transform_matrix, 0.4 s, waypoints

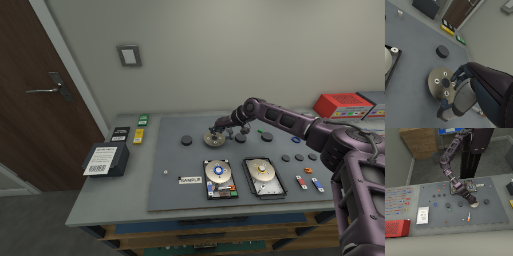R 593 -148 886, 0 0 -100, 49 87 0, 27, tips 13 12 91, 13 66 91, 5 36 62, -8 34 55, -18 33 50. Base. Camera 135 -6 1369, 73 -3 -68, -5 -100 0
matrix: -0.869 0.495 0.001 0.593 0.495 0.869 0.003 -0.148 0.001 0.003 -1.000 0.886; gripper: 0.027; thumb: 0.013 0.012 0.091; index: 0.013 0.066 0.091; middle: 0.005 0.036 0.062; ring: -0.008 0.034 0.055; little: -0.018 0.033 0.050
base: 0.000 0.000 0.000

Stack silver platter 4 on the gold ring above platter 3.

matrix: -0.869 0.495 0.000 0.591 0.495 0.869 0.002 -0.148 0.001 0.002 -1.000 0.866; ring: -0.008 0.034 0.056; little: -0.018 0.033 0.049
